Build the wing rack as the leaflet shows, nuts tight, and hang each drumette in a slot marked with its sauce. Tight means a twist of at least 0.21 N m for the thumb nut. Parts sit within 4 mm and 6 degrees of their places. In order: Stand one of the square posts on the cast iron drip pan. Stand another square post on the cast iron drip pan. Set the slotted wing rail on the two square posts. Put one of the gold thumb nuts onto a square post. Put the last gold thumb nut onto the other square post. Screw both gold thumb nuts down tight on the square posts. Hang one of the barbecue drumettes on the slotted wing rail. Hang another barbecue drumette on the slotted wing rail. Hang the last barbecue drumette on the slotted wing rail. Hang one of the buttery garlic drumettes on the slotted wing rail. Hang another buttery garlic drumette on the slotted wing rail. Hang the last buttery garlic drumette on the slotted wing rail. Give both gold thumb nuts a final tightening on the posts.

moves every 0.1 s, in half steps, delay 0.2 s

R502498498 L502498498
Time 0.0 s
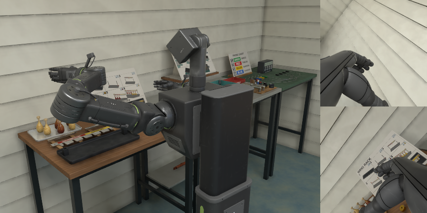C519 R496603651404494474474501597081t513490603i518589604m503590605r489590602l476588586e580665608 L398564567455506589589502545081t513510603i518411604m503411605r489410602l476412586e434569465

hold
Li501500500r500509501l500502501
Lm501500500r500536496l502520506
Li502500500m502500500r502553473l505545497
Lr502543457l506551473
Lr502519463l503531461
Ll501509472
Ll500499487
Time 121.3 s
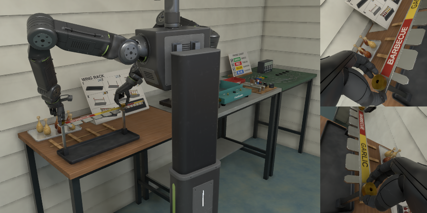C519 R450624633500600500401500490019t512522604i521554605m505554605r492534549l482534544e511523665 L386624574501600500525500403036t513485604i520437605m505436606r491466555l482467550e405523506

R504498500500544500500l500501499e509536515 L504498504500458502500e512536473
R504498500500548500500r500501499e507546515 L502498504500452502500
R502498500500574500500e509584519 L502498502500426502500
R504498500500604500500 L502496500500404502500
R506500500500624500500t502515496r500501500 L500494498502422502500
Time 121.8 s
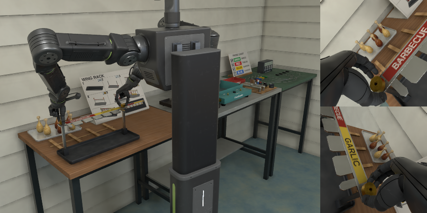C519 R449624633500600500405500530020t513522604i520555605m505554605r492535547l482535543e513533669 L387625574501600499560499420036t513485604i520437605m505436606r491466555l482467550e409533498

R506498498502624500500t502518495i498489497m500493498e431536451 L502496498502458502500
R504498496502586500500t502520494i498488497m500492497e441504452
R502498496502542500500i498488496
Rm499492497
Rt503514496i499491497m499495498
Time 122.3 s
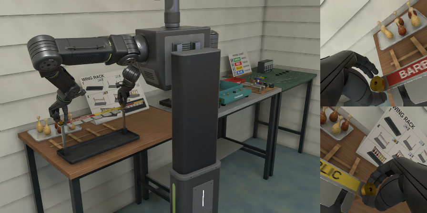C519 R450624633500600500451500587020t513522604i520554605m506554605r492536547l482535543e504542662 L386624574500600500584500445036t513485604i520437605m505436606r491466555l482467550e408536499

hold
hold
hold
R500498500
hold
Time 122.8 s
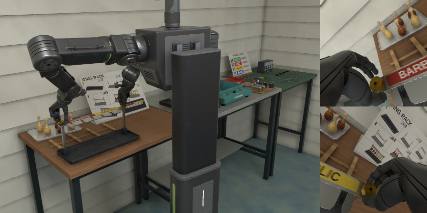C519 R450624633500600500452500587020t513522604i520555605m505554605r492536547l482535543e504542662 L387624574500600500584500445036t513485604i520437605m505436606r491466555l482467550e408536499

hold
hold
Rt501507498i499495499m500498499 L502498500t500495500i500505500m500506500
R502498498t499500500i500499500m500499500 L500498498
Rt500499500i500501500m500501500 L500498498500502500500t500495500i500504500m500506500
R502498498500498500500t500499500i500502500m500502500 Lt500496500i500504500m500506499
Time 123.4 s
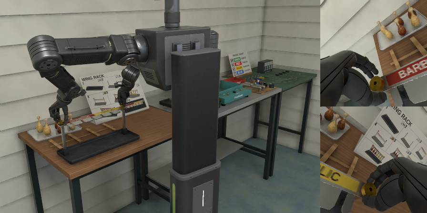C519 R450624633500600500451500587021t513521604i521555606m505554605r492536547l482535543e504542662 L387624574500600500584500445031t513483605i520439605m505439606r491466555l482467550e408536499

R504498500500496500500t500499500i500503500m500503500 Lt500496500i500504500m500506500
R504498500500492500500t500498500i500503500m500503500 L502498500500502500500t500501500i500504500m500501500
R504498500500484500500t500494500i500507500m500507500r500498502l500498502 L502498500500504500500i500505500
R502498498500470500500t500495500r500497503l500499502 L504498498500506500500i500505500
R502500498500434500500t500498500i499504500r500499505l500498505e529472522 L504498498500516500500t500493499i500501500m500504499
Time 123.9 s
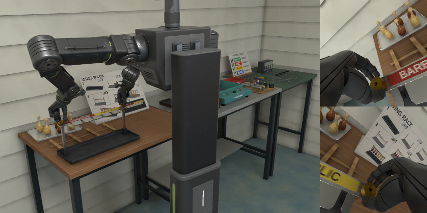C519 R450624633500600500449500586027t513518604i521559606m505558605r492536547l482535543e505541663 L386624574500600500583500444024t513481605i520445605m505444606r491466555l482467550e408536499

R502500498500400502500r500500503l500500503e540458529 L504500498500530502500t501484496i499503498m500507497r500500498l500500498
R504498498500376502500r500500502l500500502 L506500498498566500500l501500498
R506496498500374500500r500500502l501500501e548448527 L508500499498596498500t501486496i499505498m499508497r500500498
R506498500500398500500l500500501 L504498500500590500500t500485496i499507498m499509497r500500498l501499498
R504498500498430500500r500500502l500500501 L500496500504568500500t499484496i499508498m500510497r500500498l501500498
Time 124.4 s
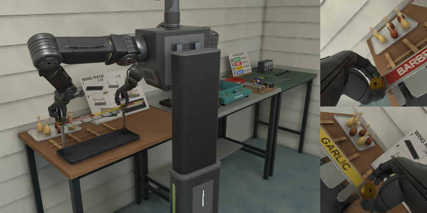C519 R449624632500600500407500537036t513515604i520564606m505563605r492534552l481534547e513533668 L387624574501600499564498423020t514478604i519446605m506445605r491466553l482467548e409532499

R502496500498450500500r500500502l500500501 L500496500504548500500t499482494i499509497m500511496r500500498l500500498
R502498498498458500500l501499502 L500496498502540500500t499481494r500500498l500500498
R504498500500460502500 L502496500502538502500r500500498l500500498
R504498500500460502500 L504496502502540502500t498481494r500500498
R504498500500450500500 L506496504500552500500
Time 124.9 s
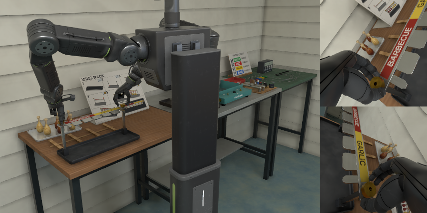C519 R449624632500600500401500486036t513515604i520564606m505563605r492534555l482533550e515527669 L386624574500600499520499402019t515478604i520447605m505445605r492466550l482467546e404520510

R502498498500420500500 L506496502500582500500t498482495i499508498m500510496r500499498l500499499
R502498496500390500500e457480463 L508498501498612498500t498482494m500511496
R502498498498372500500e462508473 L508498499498628498500t498481493m500511495l500499499
R508500503500384498500e473534488 L508498499498634498500i499508497r500499499l500499499
R510502505502428496500e486536499 L506498496498634498500t498481494
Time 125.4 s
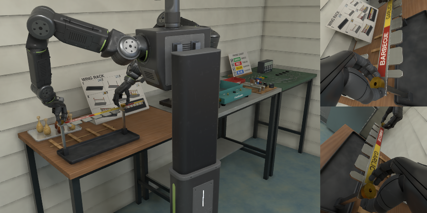C519 R449624632498600500426499433036t513515604i520564606m505563605r492534555l482532550e509523664 L386624575499600500461500408019t514478604i520447605m505445606r492465548l482466544e397513536

R508500503502470498500e494520500 L506498496498616498500e489524573
Re496508500 L504496496498572500500
R504498498
Lt499482494i499506498m500510496r500499499
L502498496500502500500t498486496i499504499m500508497
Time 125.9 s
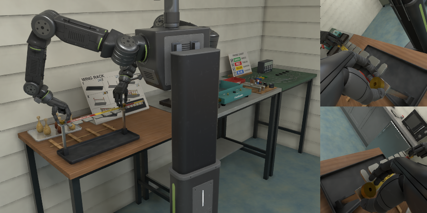C519 R450624633500600500461500408036t513515604i520564606m505563605r492534555l482532550e508527664 L387624575500600500406500466019t513478604i520448605m505445605r492465547l482465543e395516551

hold
hold
hold
hold
L504496500
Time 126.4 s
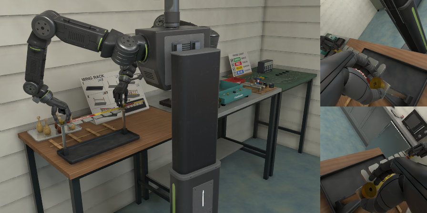C519 R450624632500600500460500408036t513515604i520564606m505563605r492534555l482532550e508527664 L387624574500600500405500468019t512478604i520447605m506445605r492464547l482465543e395516551

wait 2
Rt500502500i500497500m500498500 Lt499488497i499504499m500508497
Rt500505500i500494500m500495500 L504496500500498500500t500495499i500502500m500503499
Ri500494500e504508504 Lt500501500i500499500m500499500
R504500498500502500500t500504500i500494500m500495500 L504496498500496500500
Rt500504500i500494500m500495500 Lt500501500i500498500m500498500
R502500498500502500500t500504500i500494500m500495500e506510506 L502498498500494500500t500502500i500497500m500498500
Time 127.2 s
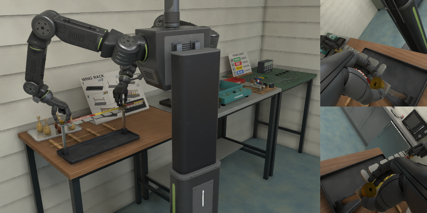C519 R450624632500600500460500408027t513519604i520558606m505559605r492534555l482532550e508528664 L387624574500600500406500467022t513480604i520446605m506444606r492464547l482465543e395516551

R502498498500504500500t500499500i500499499m500495500 L502498498500484500500t500504500i500495500m500495500
R504498500500506500500t500501500i500497499m500499500 L502498500500470502500t500506500i500493500m500494500r500501501l501502502
R504498500500514500500t501510498i499494498m500497498r500500499l500500499 L502498500500434502500t500503500i500494500r500502505l500501504
R504498500500530500500t502519495i499490498m500494497r500500497l500500498 L504498500500400502500i500496500r500501504l500501503
R502500498500566502500t502520494i499490497m500492497 L504498498500376500500r500501506l500500502
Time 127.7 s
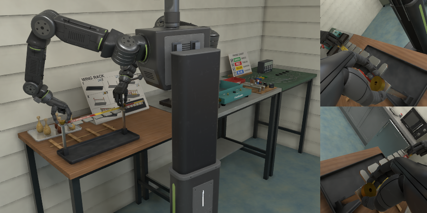C519 R450624632500600500457500410023t512519605i520554605m505554606r492534555l482532550e510528665 L387624575500600500411500454033t512485604i520440605m506438606r492464547l482467544e395515546

R504498498500598502500t503520494i498489497m500492497l501500498 L504496498500372500500l500500501
R506498500500602500500t503520494i498488496m500491496r500500498l501500498 L504498498500388500500r500501504l500500501
R506498502500590500500t504521493i498487496m500490496r500500498 L504498498500410500500l500500501
R504498502500578500500r500500498l500500498 L502498498502424502500l500500501
R502498500500570500500t505521493m499490496r500500498l500500498e492500493 L500498498500430502500l500500501
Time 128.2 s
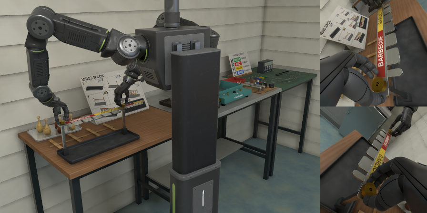C519 R450624632500600500414500448019t511522604i521554606m505554605r492534552l483533547e511522665 L387624574500600499480499402036t512485604i520437605m506436606r492466555l482467547e400514524

R502498500502562500500 L504500498500440500500l501500502
R504498498502552500500r499500498l500501498e503520508 L508500501500450498500
R506498500502548500500 L508500503500454500500
R504498500500546500500e509536517 L506498504500454502500e519548457
R504498500500548500500t505521493r500501499l500501499e511544519 L504498504500452502500
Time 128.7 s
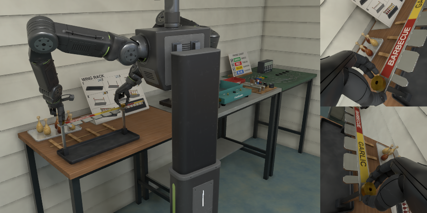C519 R449624632500600500400500496019t512522604i521554606m505553605r492534549l482533544e511524665 L387624574501600500530499405036t512485604i520437605m506436606r492467556l482467549e407526502

R502498498500568502500e512576523 L502498502500432502500
R502500500500598500500e495598510 L502498500500404502500
R504500500500620500500 L502494500502412502500
R506500498500628500500i497486495m500492496r500501499l500501500e439552458 L502494500502448502500
R504498496502600500500e435512451
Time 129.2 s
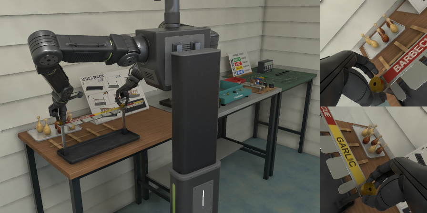C519 R450624633500600499419501558019t514522604i521554606m505553605r492535548l482534543e512540668 L387624575501600500579499438036t512485604i520437605m506436606r492467556l482467550e408535499

R502498496504556500500
L502498498
hold
hold
hold
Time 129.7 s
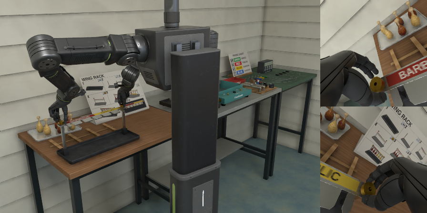C519 R450624633500600500452500588019t514522604i522554606m505553605r492535547l482535543e504542662 L386624574500600500584500445036t512485604i520437605m506436606r492467556l482467550e407536500

Rt502520494i497488496m500493497r500501500 L502500498t500499500i500501500m500502499
Rt501509498i498494499m500497499 L500502496t500495500i500505500m500506499
R502498500500498500500t500499500i500501500m500501500r500499500
Rr500499500 Lt500495500i500505500m500505500
R502498500500496500500t500499500i500501500m500501500 L504498500500502500500t500496500i500505500m500504500
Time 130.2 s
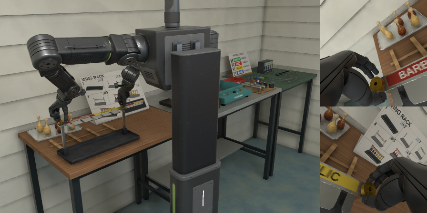C519 R450624633500600501452500588021t513520605i521555606m505554605r492536547l482535543e504542662 L386624574500600500583500445028t513481604i520441605m506441605r492467556l482467550e407536500

R502498500500492500500t500499500i500502500m500502500 Lt500496500i500504500m500504500
R502498498500484500500t500497500i500504500m500504500 L502498498500504500500t500501500i500505500m499500500
R504500498500470502500t500493500i500509499m500508500r500500503l501498502 L502498498500506502500t500501500i500505500m500499500
R504500498498434502500t500494500i499507499m500507500r500499503l500499502e529470522 L504498500500516502500t500494499i499501500m500502500
R504500500498400500500t499498500r500499506l500499504 L504498500500530500500t501485496i499503498m500506498r500500498l500500499
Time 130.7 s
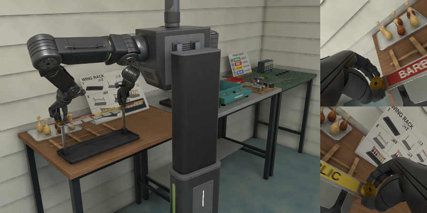C519 R450624633500600501443500582031t513516605i521560606m505559605r492535548l482535544e505541663 L386624574500600500582500443023t513481605i520446606m505443605r492467556l482467550e407535500

R504498500500376500500t499501500i499501500m500502500r500499504e552448534 L506498500500566498500m500506498l500500498
R504496498500372500500r500500503 L506498498500596498500t500486496i499506498m500507497r500500497
R504496498500396500500r500500502l500500501 L504498498500594500500t500485496i499508498m499508497l500500498
R504496500500424500500l500500501 L500496498502572502500t500484495i499509497m499509496r500500498l500500498
R504498500498444500500r500500502l501499502 L498496500504554502500t500482494i499510497m500510496r500500498
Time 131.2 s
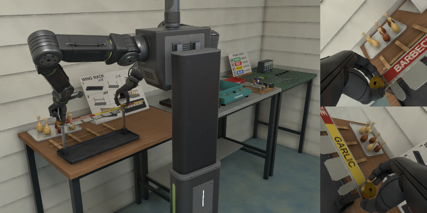C519 R450624633500600501402500519037t512514605i520564605m505563605r492534553l482534547e514531669 L387624574501600498550498413020t513477604i520445605m506444605r492467553l482467548e408529500

R504498500498452500500 L500496500502548500500t500481494m500510496r500500498l500499498
R504498500498454502500l500500501 L504496502502546500500r500500498
R504498498500442502500l500500501 L506496506502558500500r500500498l500499498
R502500498500414500500 L506496504502586500500e466462618
R502498498500388500500e455478461 L508496501500614498500
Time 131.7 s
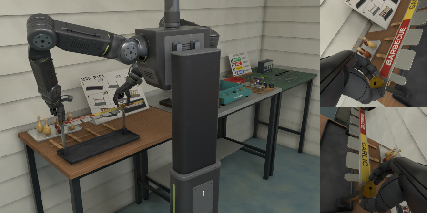C519 R450624632500600500405500470037t512515605i520564605m505564605r492534556l482533550e515526668 L386624574499600500504500400019t513477604i520446605m505444605r492467550l482466545e402517516

R502496498500374500500e462508473 L508498499498630498500r500499499l500499499
R508500501500386498500e475536490 L508498499496634498500
R510502505502428496500e484534497 L508498499498634498500
R508500505500468498500e492516497 L506496498498616498500r499499499
Re494508498 L506496496498574500500
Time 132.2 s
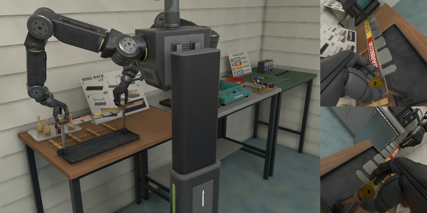C519 R449624632499600500454500411037t512515605i520564605m505564605r492534556l482533550e508527664 L387624575500600500427500431019t513477604i520447605m505445605r492466548l482465543e395515543

hold
hold
hold
hold
hold
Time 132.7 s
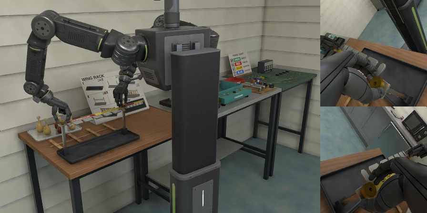C519 R450624632500600500461500408037t512515605i520564605m505564605r492534556l482533550e508527663 L387624574500600500405500468019t513477604i520447605m505445605r491465548l482464543e395516550

R504500500
R506500500 L504496502
hold
Lt499481493r500499499
hold
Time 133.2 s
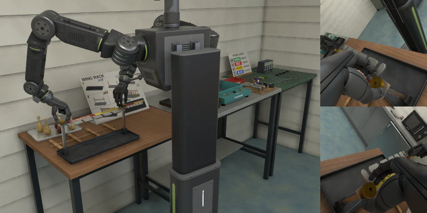C519 R450624632500600500461500408037t512515605i520564605m505564605r492534556l482533550e508527664 L387624574500600499405500468019t513477604i520447605m505445605r491465548l482464543e395516550

hold
Rt500505500i500495500m500496500 Lt500488497i499505499m500506498
Rt500506500m500495500e502508504 Lt500498500i500501500m500501500
R504500500500502500500i500495500m500495500 L504494500500498500500t500501500i500499500m500499500
Rt500505500i500495500m500495500e506510506 Lt500501500i500499500m500499500
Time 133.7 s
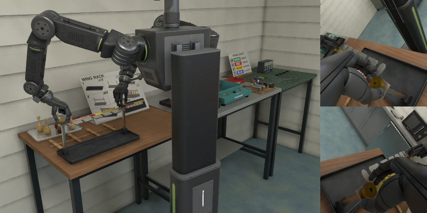C519 R450624632500600500461500408032t512517605i520561605m505561605r492534556l482533550e508528664 L387624574500600499405500468020t512477604i520446605m505444605r491464547l482464543e395516550

R502500498t500505500i500495500m500495500 L504496498500496500500t500501500i500498500m500498500
R502498498500502500500t500505500i500495500m500495500e504508504 L502498498500492500500t500502500i500497500m500497500
R502498498502504500500t500502500i500499500m500499500e504506504 L502498498500484500500t500506500i500493500m500494500r500500501l500501502
R502500498500508500500t501510497i499496499m500496498r500500499l500500499e504506504 L502498498500470500500i500493500r500502505
R504500500500516500500t502518494i499493497m500493496r500500497l500500498 L502498500502434500500t500503500r500500504l501502504
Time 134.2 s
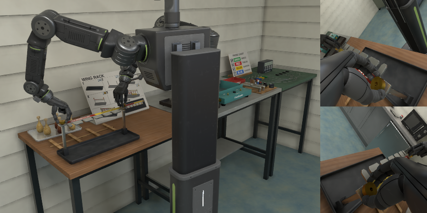C519 R450624633500600500459500409022t513521605i520556606m505556606r492534556l482533550e509529665 L387624575500600499407500464026t513481604i521443605m505441605r491464547l482465543e395516549

R504498500500530500500t502522492i498490496m500490495l501500498 L504498500502400500500r500501503l500501503
R504498498500564502500t502520493m499490496l501500498 L504498498500376502500r500500502l500500503
R502498498500596502500t502520493i498489497m499489496r500500498l501500498 L504498498500372500500i499499500l500500502
R504496500500604500500r500500498l500500498 L504498498500386500500r500500502
R504498502500594500500r500500498l500500498 L504498498500406500500
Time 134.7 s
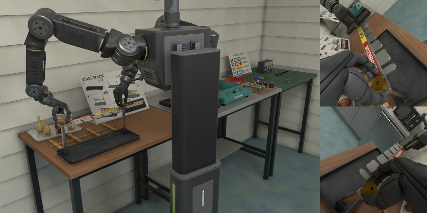C519 R450624632500600500436500424019t512524604i520555605m505556605r492534553l483533548e512525666 L387624575500600500448500415036t513485604i520437605m505437605r492466552l482466548e398514531

R502498502500582500500 L502498498500418502500r500500502l500500501
R502498502502572500500t503520493r500500498l500500498e494498496 L502500498500428502500
R504498500502562500500 L506500498500438500500
R504498500502556500500r500500498l500501498e505522510 L508500501500446498500r500500501
R504498500500552500500e509534515 L508500503500450500500e524556446
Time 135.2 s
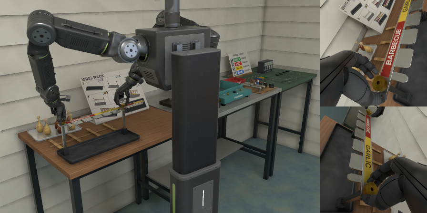C519 R450624633500600500401500487019t512524604i520555605m505556605r492534550l482533544e511523665 L386624574500600500521500402036t513485604i520436605m505437605r492466555l482466549e405522507

R504498500500552500500e511542519 L506498504500450502500l501501500e514540469
R504498500500564502500r499501499l500501499e511562521 L502498504500436502500
R502498500502590502500e503594516 L500498502500408502500l501501501
R504498500500616500500 L500496500500406502500
R506498500500628498500e450572466 L500494498502436502500
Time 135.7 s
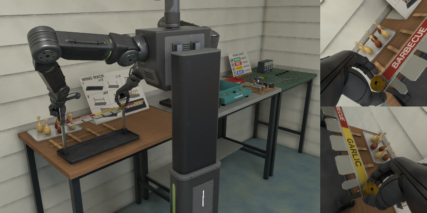C519 R450624633500600500404500528019t512524604i520555605m505556605r492534548l482534543e513535669 L387624575501600499559499419036t513485604i520436605m505437605r492466555l482467550e408532499

R504498498502612500500t504520493r500501499e431520449
R502496498504568500500
R502496498
L506498500
hold
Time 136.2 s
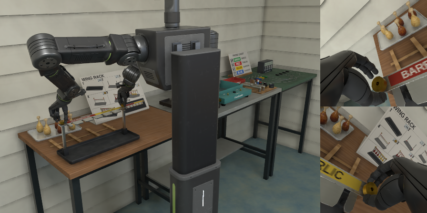C519 R450624633500600500451500587019t513524604i520555605m505556605r491535547l482535542e504542662 L386624574500600500584500445036t513485604i520436605m505437605r492466555l482468550e407535500

hold
hold
hold
R500496498 L500502496
hold
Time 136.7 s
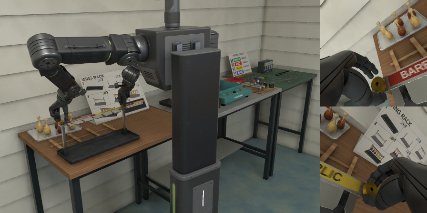C519 R450624633500600500452500588019t513523604i520555605m505556605r492535547l482535542e504542662 L387624575500600500584500445036t513485604i520436605m505437605r492466555l482468550e407535500

hold
hold
Rt501517495i499491498m500491497r500501500 L504498500t500498500i500501500m500502500
Rt500507498i499496499m500496499 Lt500495500i500505500m500505500
R502496498500498500500t500499500i500500499m500500499r500499500 Lt500495500m500505500
Rt500499500i500501500m500501500r500499500 L504500500500502500500t500495500i500505500m500505500
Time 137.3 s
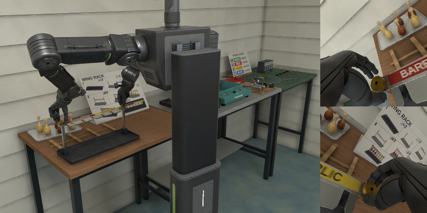C519 R450624633500600500452500588020t513523604i520555606m505556605r492536547l482535542e504542662 L387624574500600500584500445034t513484604i520437605m505438605r492466555l482468550e407535500

R504496498500496500500t500499500i500502500m500502500 Lt500496500i500505500m500505500
R504498500500494502500t500499500i500502500m500502500 Lt500496500i500505500m500505500
R504498500500484502500t500496500i500504500m500504500 L504498500500504502500t500501500i500505500m500501500
R504500500500470500500t500494500i500506500m500505500r500498502l500499503e509480509 L504498500500506502500t500498499i500501500m500502499
R502498500500434500500r500499505l501498503 L504498498500516500500t501489498i500503499m500505498r500500499l500499499e504494496
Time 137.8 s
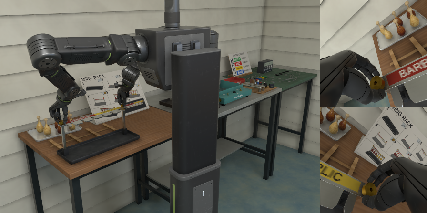C519 R450624633500600500449500586025t513520605i520558605m505559605r492535547l482535542e504542663 L387624574500600500583500444023t513480605i520444605m505444606r492466555l482468550e407535500

R502500498500400500500l500499505 L502498498500530500500t501481495i499506498m500508497r500500497l500500498
R504498498500376500500t500499500m500501500r500500503l500499503e557454538 L504500498498566500500t502477493i499509497m500511496
R506496498500372500500r500501503 L506500498498596498500t501479493i499510497l501500498
R506496498498394500500r500501503l500500501e529454512 L504498498500596500500t501479493i499510497m500512495r500500498l501500498
R504498500498422500500r500500502l501500501 L500496498504576500500r500500498
